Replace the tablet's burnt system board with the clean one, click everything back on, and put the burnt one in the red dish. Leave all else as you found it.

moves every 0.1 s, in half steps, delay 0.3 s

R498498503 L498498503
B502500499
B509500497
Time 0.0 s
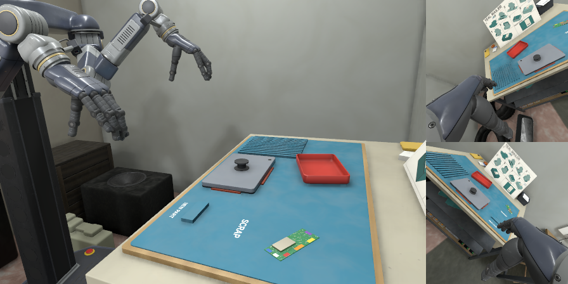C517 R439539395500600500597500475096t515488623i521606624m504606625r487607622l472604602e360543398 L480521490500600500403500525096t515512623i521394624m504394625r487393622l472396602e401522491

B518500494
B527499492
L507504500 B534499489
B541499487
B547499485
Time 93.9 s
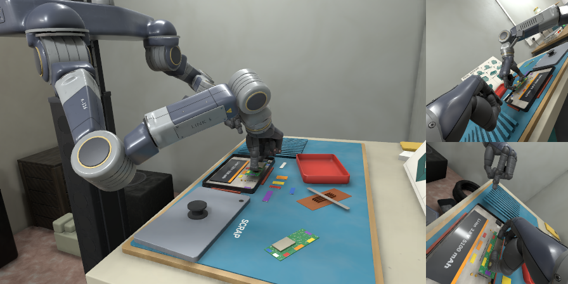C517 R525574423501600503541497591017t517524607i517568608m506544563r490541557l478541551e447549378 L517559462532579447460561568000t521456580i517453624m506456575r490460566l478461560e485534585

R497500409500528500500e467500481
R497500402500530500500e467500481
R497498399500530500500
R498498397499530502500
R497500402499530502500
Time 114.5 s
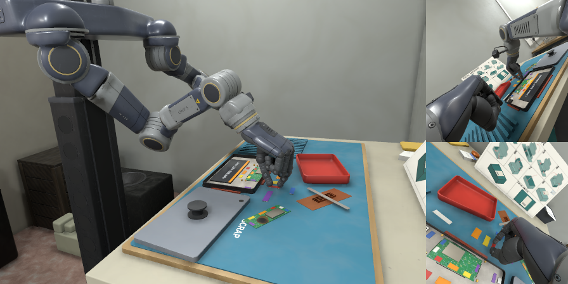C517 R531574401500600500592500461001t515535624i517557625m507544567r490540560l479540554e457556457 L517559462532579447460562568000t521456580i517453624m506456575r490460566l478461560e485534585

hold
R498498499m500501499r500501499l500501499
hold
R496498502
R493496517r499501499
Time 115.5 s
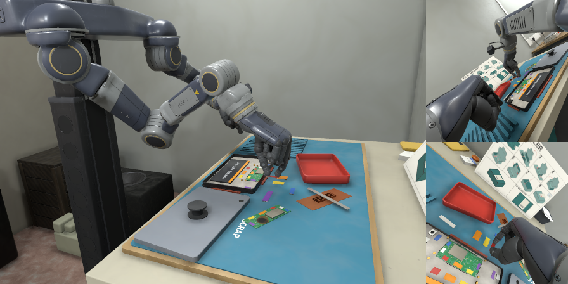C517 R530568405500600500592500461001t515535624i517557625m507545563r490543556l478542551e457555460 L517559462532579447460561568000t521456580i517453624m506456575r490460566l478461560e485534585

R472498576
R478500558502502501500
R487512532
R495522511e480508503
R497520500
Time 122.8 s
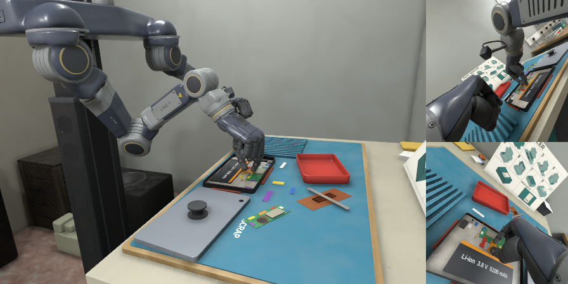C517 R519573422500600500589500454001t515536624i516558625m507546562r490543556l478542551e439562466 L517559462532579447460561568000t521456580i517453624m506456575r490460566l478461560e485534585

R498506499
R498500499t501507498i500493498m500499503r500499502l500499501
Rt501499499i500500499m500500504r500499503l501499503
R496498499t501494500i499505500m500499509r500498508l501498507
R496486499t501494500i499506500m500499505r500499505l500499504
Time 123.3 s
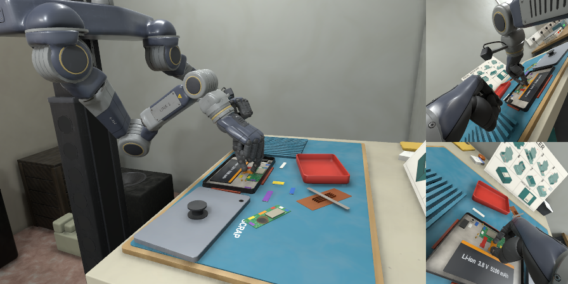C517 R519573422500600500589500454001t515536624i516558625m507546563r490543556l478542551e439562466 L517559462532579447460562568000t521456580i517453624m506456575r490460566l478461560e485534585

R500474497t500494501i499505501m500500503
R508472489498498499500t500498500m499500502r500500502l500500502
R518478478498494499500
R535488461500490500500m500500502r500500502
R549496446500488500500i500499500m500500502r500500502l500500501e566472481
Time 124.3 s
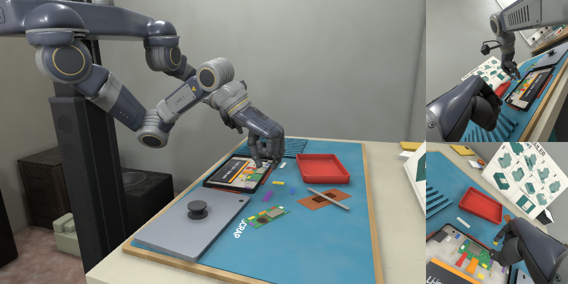C517 R529567411500600500592500462009t515530624i515564626m506544573r490540566l478540559e455555463 L518559462532579447459561568000t521456580i517453624m506456575r490460566l478461560e485534585

hold
R497500500501500498500
hold
hold
R497506498500498500500
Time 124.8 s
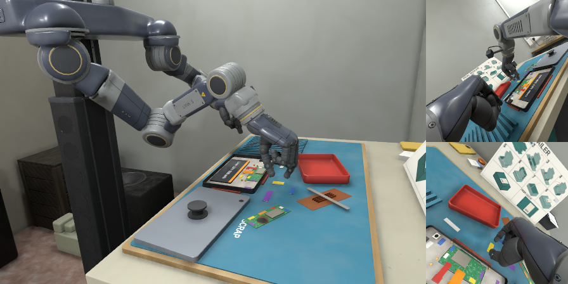C517 R534570406500600500594500466009t515530624i515564626m506544574r490540566l479539560e459554459 L517559462532579447460562568000t521456580i517453624m506456575r490460566l478461560e485534585

R495516496500496500500
R497516498
R497512500
R497506500
hold
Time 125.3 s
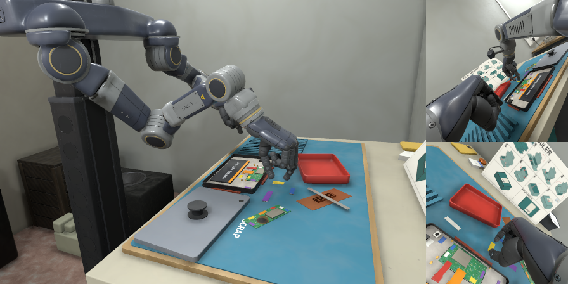C517 R534572406500600500595500468009t515530624i515564626m506544574r490540566l479539560e458555458 L517559462532579447460562568000t521456580i517453624m506456575r490460566l478461560e485534585

hold
Rt500503500i501495500
Rt500504500
Rt500504500i501494500
Rt499504500
Rt500501500i500496499
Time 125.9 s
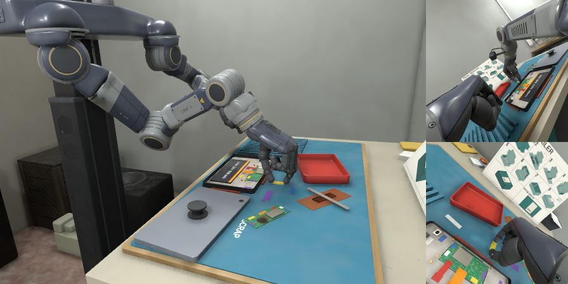C517 R534574406500600500595500468008t515530624i515563626m506544574r490540566l479539560e457556458 L517559462532579447460562568000t521456580i517453624m506456575r490460566l478461560e485534585

Rt500506498i501491497m500500499r500500499l500500499
Rt501510497i502488496m500500497r500500497l500500497
Rt501511497i502488496l501500497
Rm500500497r500500497
Rm500500497r500500497l501501497
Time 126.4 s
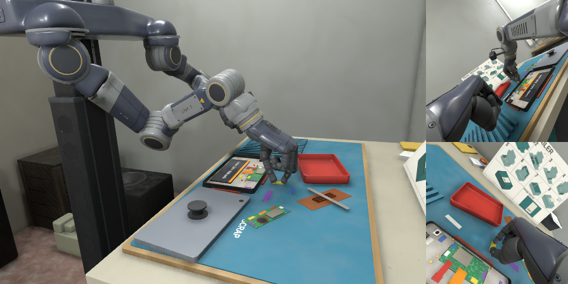C517 R534574406500600500595500468001t515535624i516558625m506544574r490540566l479539559e457556458 L517559462532579447460562568000t521456580i517453624m506456575r490460566l478461560e485534585

Rm500500497
Rm500500497r500500497l500500498
Rm500500497r500500497l500500498
R497494498
R497484498m500500497r500501497l500501498
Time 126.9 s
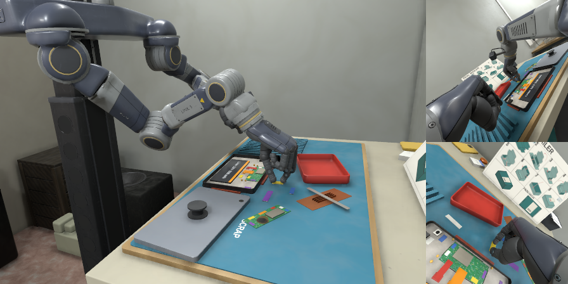C517 R534574406500600500595500468001t514534624i516557625m506544569r490540561l479540555e457556458 L517559462532579447460562568000t521456580i517453624m506456575r490460566l478461560e485534585

R498474499
R497472500
R497482500t502511497m500501498r499501499l500501499
Rt502510497i502490497
Rr500501499l500501499
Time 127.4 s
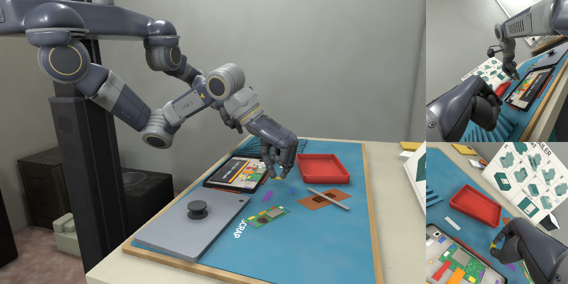C517 R534570406500600500595500468001t514534624i516556625m506544565r490541557l479540552e459554458 L517559462532579447460562568000t521456580i517453624m506456575r490460566l478461560e485534585

Ri501491497r500502499
R494498501t501507498i500494498
R483498507500502500500t501505498i500495498m500499501r500500501l500500501
R467498515500504500500t501504499i500496499m500499503r500499503l501499502e477510518
R451498524500508500500t501503499i500497499m500499504r500499503l501499503e462516525
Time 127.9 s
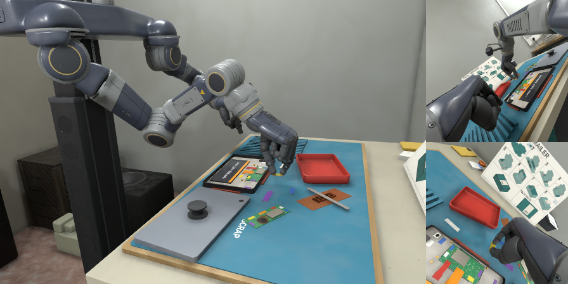C517 R534569406500600500595500468002t514534624i517556626m506545563r490543556l478542551e460554458 L517559462532579447460562568000t521456580i517453624m506456575r490460566l478461560e485534585

R441498531500514500500t501507498i501494498e448522524
R439500533500514500500t501508498i501493497m499500500e445524522
R446502527500514500500m500500498r500500499l500500499
R464512516t501509497i501491497r500501498l500501498
R484520505502504501500t501511496i502490496m500500498
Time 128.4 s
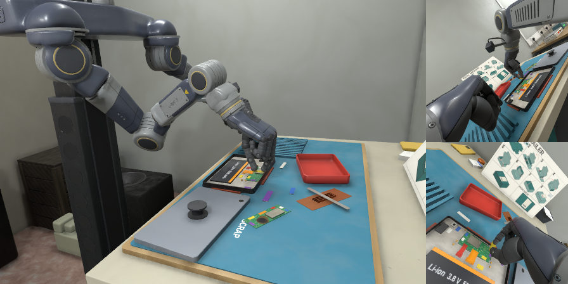C517 R522568412500600500592500460001t515534624i516556626m506544567r490542559l479541553e451557463 L517559462532579447460562568000t521456580i517453624m506456575r490460566l478461560e485534585

R494520501t501512496i502489496m500501498r500501498
R498514499
R498512499l500500499
R497514500m500500499
hold
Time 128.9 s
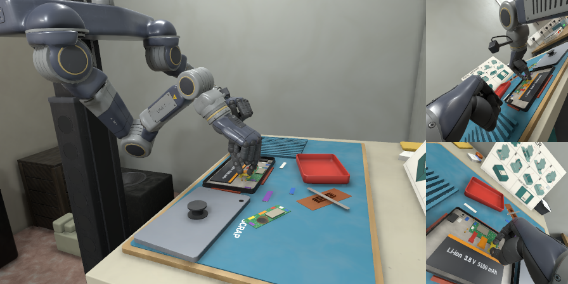C517 R516572416500600500589500455002t514534624i516556625m506545564r490543557l478542552e441562465 L517559462532579447459561568000t521456580i517453624m506456575r490460566l478461560e485534585

R498512499
R498512499
hold
hold
R498506499t502507498i501494498m500500502r500499502l500499501
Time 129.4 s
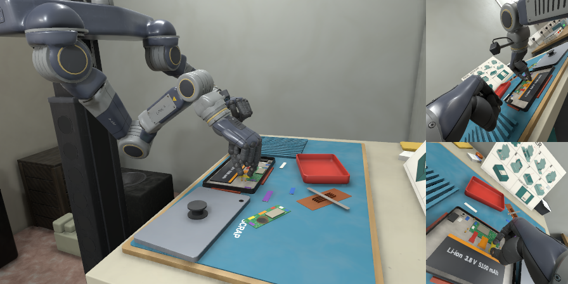C517 R516573416501600500589499455002t514534624i516556625m506545563r490543556l478542551e440563464 L517559462532579447460562568000t521456580i517453624m506456575r490460566l478461560e485534585

R498502499t501500499i499503499m500499503r500496504l501498506
R498500499t501494500i499509500m500499509r500498508l501498505
R497498500t501493500i499511500m500499506r500499507
R496486499t501493501i499509501m500500503l500500502
R498472499500496500500m500500502
R505472494498484499500t500499500i499501500r500500501l500500502
R512480487500472500500i500499500m500500502
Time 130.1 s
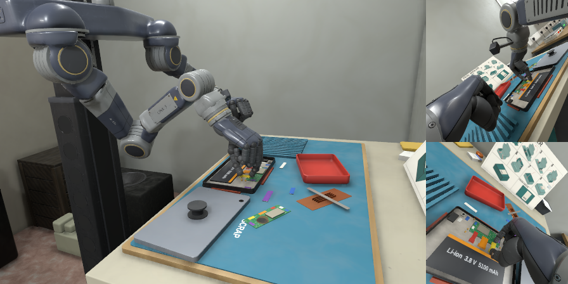C517 R516573416500600500589500455009t515530624i516563625m507544570r490540563l479539556e440563464 L518559462532579447459561568000t521456580i517453624m506456575r490460566l478461560e485534585

R521490478500456500500t500501500m500500502l500500502
R527496473500442500500e561480467
R528500471500438500500e565476458
R527500473501438498500e563476450
R527498473501436498500e561474443
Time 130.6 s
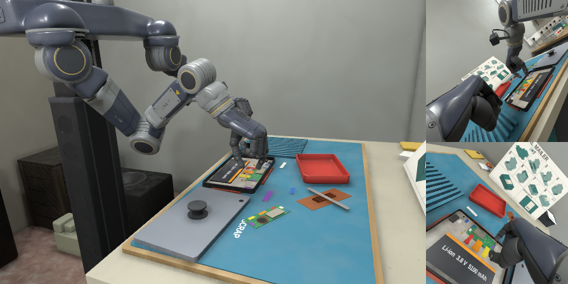C517 R519567413500600500597500475014t515527624i515567625m507544573r490540566l478539558e450560461 L517559462532579447460562568000t521456580i517453624m506456575r490460566l478461560e485534585

R527498473501436498500e557470438
R527498470501438498500l501500500e551468433
R527500470500438500500e548466431
R528500471498438499500
R527498473500438497500
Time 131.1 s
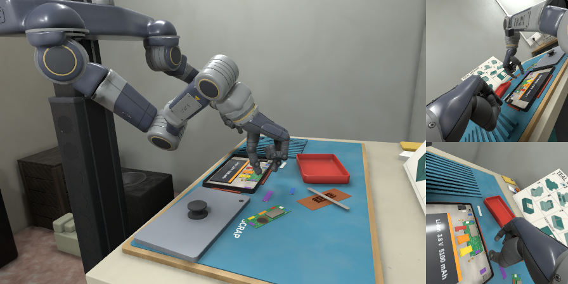C517 R528568405500600500593500536013t515527624i515566625m507544574r490540566l478539559e467552447 L517559462532579447460562568000t521456580i517453624m506456575r490460566l478461560e485534585

R526498474501440498500
R525502476500444500500
R517512483500460500500
R507520490501478498500
R501514498
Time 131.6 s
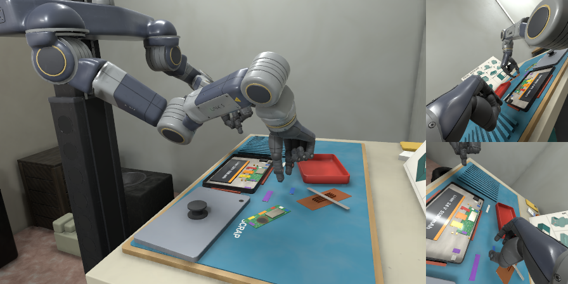C517 R536567398500600500557500582013t515527624i515566625m507544574r490540566l479539559e478542427 L517559462532579447460562568000t521456580i517453624m506456575r490460566l478461560e485534585

R499502502500498500500
hold
hold
R497508500498498499500
R496518502498494499500
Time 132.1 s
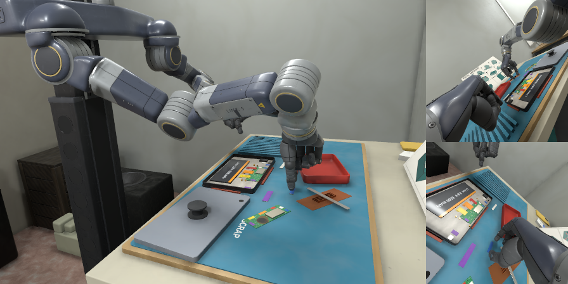C517 R539571395500600500539500592013t515527624i515566625m507544574r490540566l479539559e480538419 L517559462532579447460562568000t521456580i517453624m506456575r490460566l478461560e485534585

R496518502
R497512500
R498506499
hold
hold
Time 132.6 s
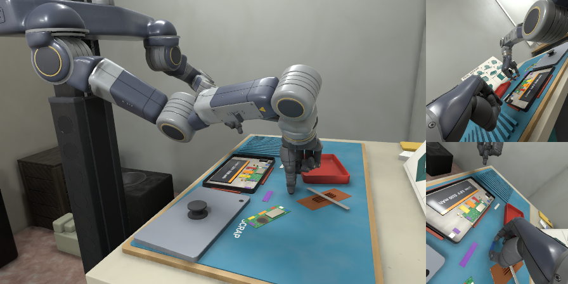C517 R539573395500600500536500593013t515527624i515566625m507544574r490540566l479539559e479539419 L517559462532579447460561568000t521456580i517453624m506456575r490460566l478461560e485534585

Rt500504500i500497500
Rt500505500i500496500
R497504498t500505500
Rt500504500i500495500
Rt500503499i500496499
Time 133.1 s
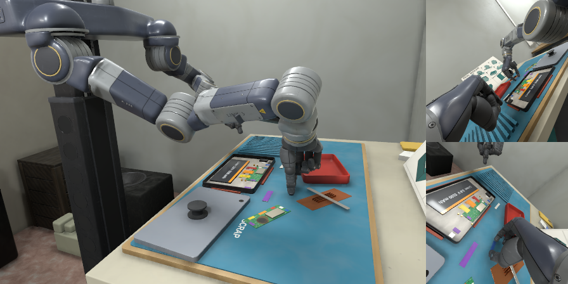C517 R539574396500600500536500593011t515529624i515565625m507544574r490540566l479539559e479539419 L517559462532579447460562568000t521456580i517453624m506456575r490460566l478461560e485534585

Rt500507498i501491498m500500498r500500498l500500499
Rt501511496i502487496m500500497r500500497l500500497
Rt501511497m500500497
Rm500500497r500500497l501500497
Rm500500497r500500497
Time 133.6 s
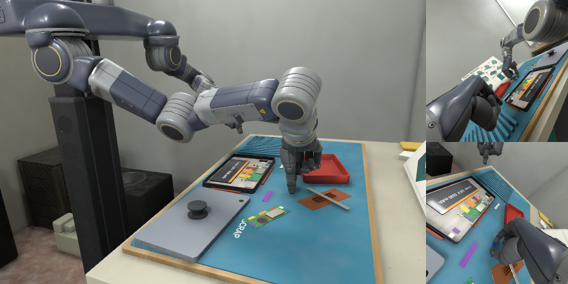C517 R539574396500600500536500593004t515534624i515562625m507544573r490540565l479539559e479539419 L517559462532579447460562568000t521456580i517453624m506456575r490460566l478461560e485534585

Rm500500497l501501498
Rm500500497r500500497l500500498
R497502498
R497496498m500500497r499501497l500500498
R497486498
R497474498t501509497i502491497m500500497l500501498
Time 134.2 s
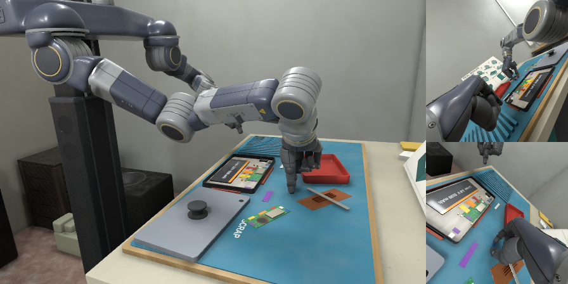C517 R539574396500600500536500593004t515534624i515562625m507544567r491540560l479540554e479539419 L517559462532579447460562568000t521456580i517453624m506456575r490460566l478461560e485534585

R497472500t500505498i501494498m500501498r500501499
R497482500t500504499i500495499m499500500r500502500l500501500
Rm500500502r500501501l500500501
Rm500499503r500500502l500500502
hold
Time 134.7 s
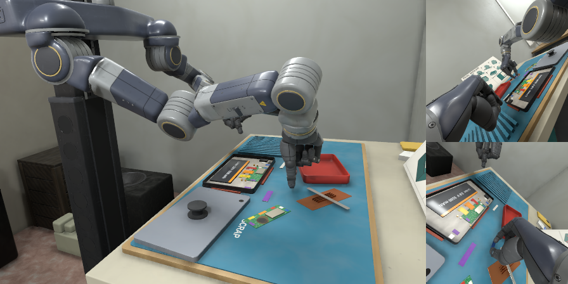C517 R539570395500600500536500593005t515533624i516561625m507544563r490541557l479541552e480537419 L517559462532579447460561568000t521456580i517453624m506456575r490460566l478461560e485534585

R498498503
R493496520e502502518
R489496536e498508533
R488498543e495514538
R487498549500502500500
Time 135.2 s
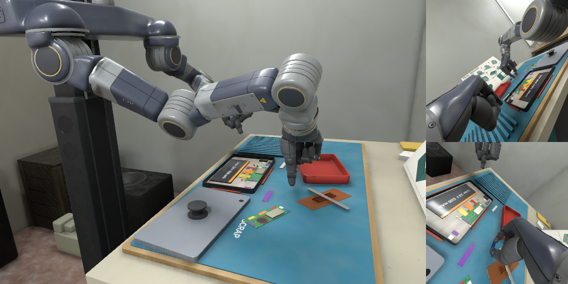C517 R539569396500600499536500593004t515533624i515561625m507544566r490542559l478541553e480537419 L517559462532579447460561568000t521456580i517453624m506456575r490460566l478461560e485534585

R483498564502504501500
R481498580502506501500e485514575
R480500589500506500500e480510586
R478500588500506500500t501506498i501494498e472516576
R480500572t501507498i501493498m500501500e473516555
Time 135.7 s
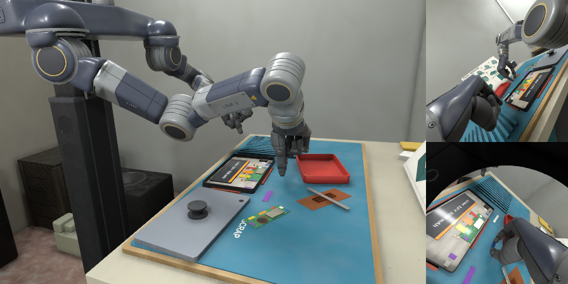C517 R536568409500600500538500593004t515533624i515561625m507544566r490542559l478541553e478542431 L517559462532579447459561568000t521456580i517453624m506456575r490460566l478461560e485534585

R487502552500502500500t501506498i501495498m500501499r500501499l501500499
R493512527t500505499l501500500
R496520509m500500501r499500500
R497518500i500496499r500499501
R498514499
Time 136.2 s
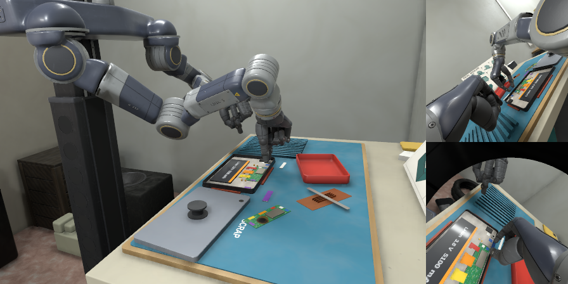C517 R532569430500600499542500591005t515533624i516561625m507544566r490542559l478541553e471546449 L517559462532579447460562568000t521456580i517453624m506456575r490460566l478461560e485534585

R497512498
R496512499
R497512500t501506498i501495498
Rt501507498i501494498m500500499r500501499
R498512499502500501500t501509497i501493498m500500498r500501498l500500499
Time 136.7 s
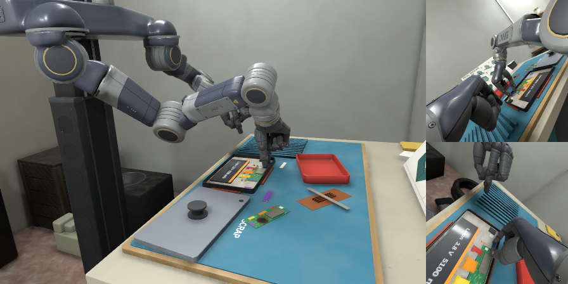C517 R531573431500600500542500591005t514533624i515561625m507544566r490541559l479541553e469548450 L517559462532579447460562568000t521456580i517453624m506456575r490460566l478461560e485534585

Rt501510497i501492498m500500497l500501498
R496510499i501491498
R496504499t501506499i501496499m499500501r500500501l500500501
R496500499t501496500i500505500m499500504l501499504
Rt501490500i500511500m500499509r500498507l501498507
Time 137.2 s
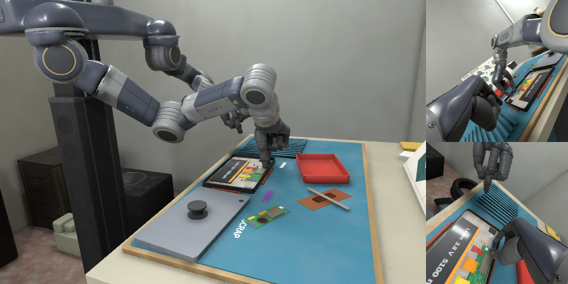C517 R531573431500600500542500591005t514532624i516560625m507544564r490542557l478541552e469548450 L517559462532579447460562568000t521456580i517453624m506456575r490460566l478461560e485534585

R497498500t500488500i499513500r500499504
R497486500t500488501i499511501m500501504l500499504
R500474500t500490500i499511501m500500502r500500502
R510468500500502500500t500496500i499504500m500500502
R523468502t500501500i500499500
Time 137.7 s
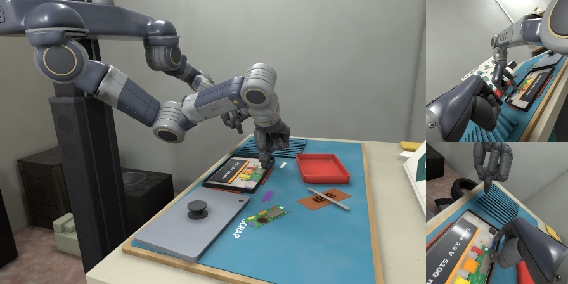C517 R531572432500600500542500591015t515526624i516567624m507543572r490541563l479539558e469548450 L517559462532579447460562568000t521456580i517453624m506456575r490460566l478461560e485534585

R539482504500504500500r500500502
R548498505t500502500
R535516506i500499500e511486495
R518526503500502497500t500501500
R504518501
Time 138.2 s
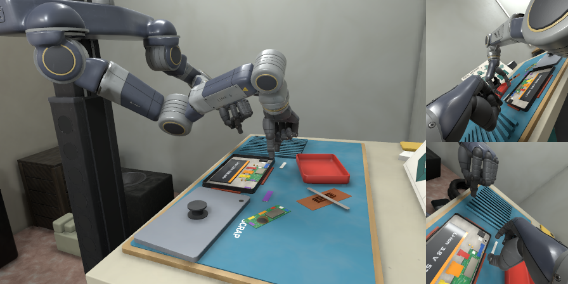C517 R538566432499600500544500590023t515520624i515573625m507544574r490541565l479539560e473543449 L517559462532579447460562568000t521456580i517453624m506456575r490460566l478461560e485534585

hold
R497500500500500500500
hold
hold
R497508498500502500500
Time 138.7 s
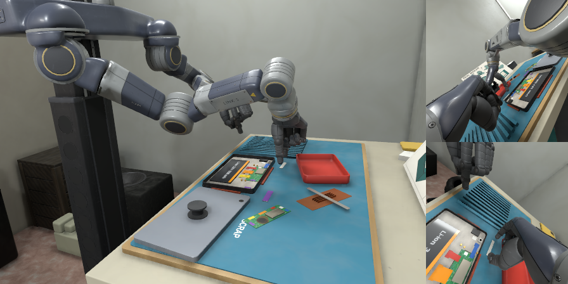C517 R542570433500600500545500589022t515521624i515573625m507544574r490541566l479539560e474542448 L517559462532579447460562568000t521456580i517453624m506456575r490460566l478461560e485534585

R497516498500504500500
R498518499500504500500
R498512499
R497506500
hold
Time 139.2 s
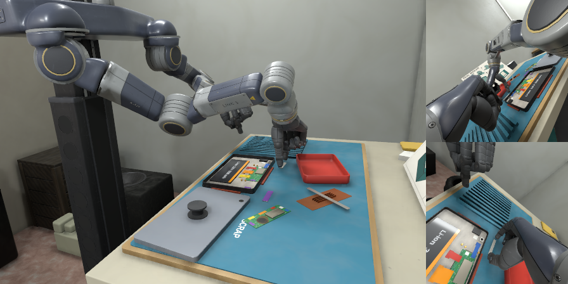C517 R542573433500600500547500589022t515521624i515573625m507544574r490541566l479539560e474543448 L517559462532579447460562568000t521456580i517453624m506456575r490460566l478461560e485534585

hold
Rt500505500i500496500
hold
hold
Rt500504500i500495500
hold
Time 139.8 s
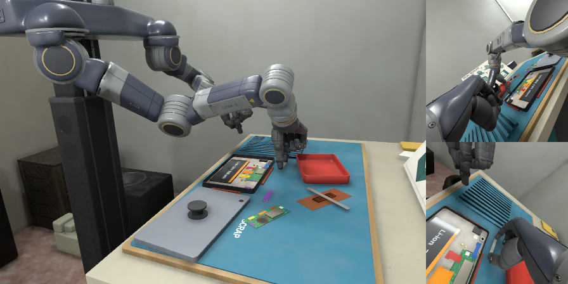C517 R543574433500600500547500588021t515521624i515572625m507544574r490541566l479539560e473544448 L517559462532579447460562568000t521456580i517453624m506456575r490460566l478461560e485534585

Ri500495500
Rt500504499i501494499m500500499
Rt501508498i502490498m500500497r500500497l500500498
Rt501512497i502487497l501500497
Rm500500497
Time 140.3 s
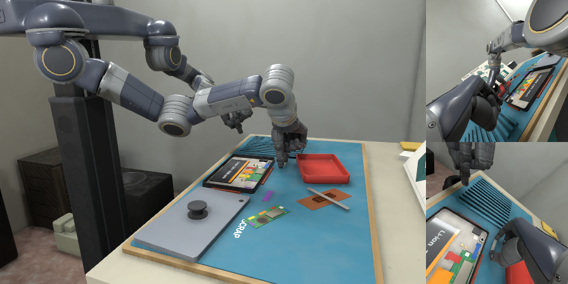C517 R543574433500600500547500588014t515527624i515570626m507544574r490541566l479539560e473544448 L517559462532579447460562568000t521456580i517453624m506456575r490460566l478461560e485534585

Rm500500497r499500497l501501497
Rm500500497
Rm500500497r500500497l500500498
Rm500500497r500501497l500500498
R495498496
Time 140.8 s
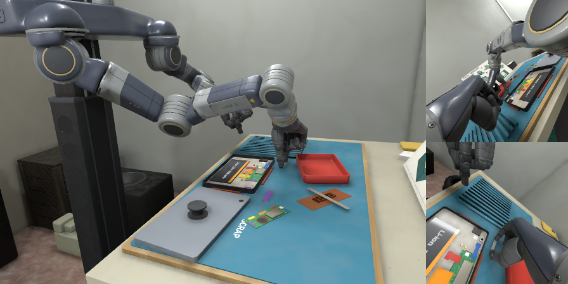C517 R543574433500600500547500588012t515528624i515568625m507544570r490541563l479539556e473544448 L517559462532579447460562568000t521456580i517453624m506456575r490460566l478461560e485534585

R495490496m500500497r500501497l500501498
R498480499
R498472499
R497476500t501511497i502489497m500501498r500501498l500501499
R496488499
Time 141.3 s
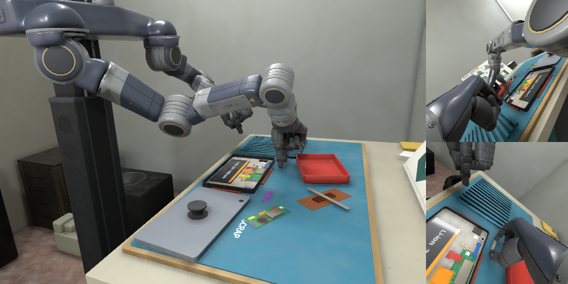C517 R542573433500600500547500588013t515528624i515568626m507544566r490541558l479540553e473543448 L517559462532579447459561568000t521456580i517453624m506456575r490460566l478461560e485534585

hold
hold
hold
R490488500
R477480501500498500500
